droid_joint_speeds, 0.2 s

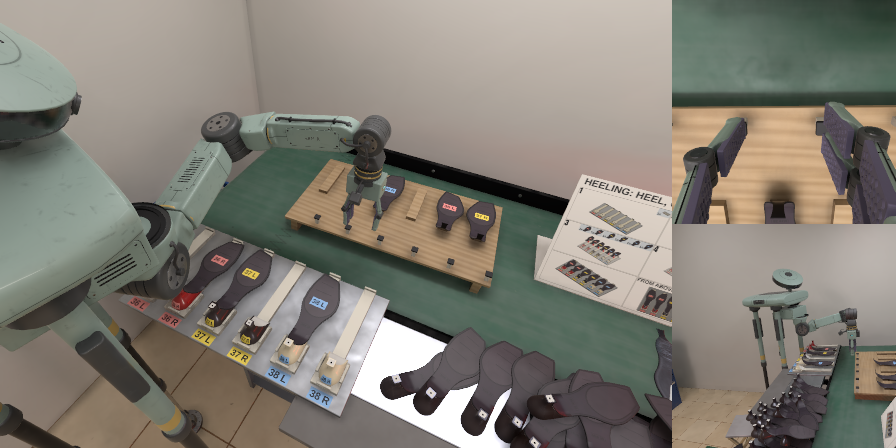R joints -35 100 77 101 -103 -101 -87, 693 -144 145, -1 0 -100, -31 95 0, 62. Torso joints 598. Base. Camera 145 -527 783, 54 46 -70, 68 -74 3

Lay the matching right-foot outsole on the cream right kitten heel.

[0.18, -0.03, 0.13, -0.81, 0.19, -0.05, 0.65, 0.48, 0.005, 0.000, 0.000, 0.00]
